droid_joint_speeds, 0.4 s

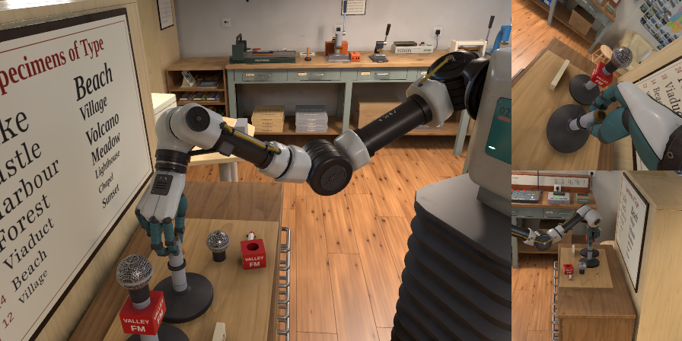R joints 56 8 67 35 -99 -44, 636 -218 152, 0 0 -100, 62 78 0, 17, tips 16 29 124, 24 60 125, 6 62 125, -10 40 58, -21 41 53. Torso joints 433. Base. Camera 717 385 597, -35 -82 -45, -92 40 -3

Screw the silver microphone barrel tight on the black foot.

[-0.32, -0.43, 0.45, -1.53, 0.31, 1.74, 0.98, 0.000, 0.000, 0.000, 0.000, 0.000, 0.000, 0.000, 0.000, 0.000, -0.002, 0.002, -0.001, -0.001, 0.002, -0.004, 0.000, 0.000, 0.000, 0.000]
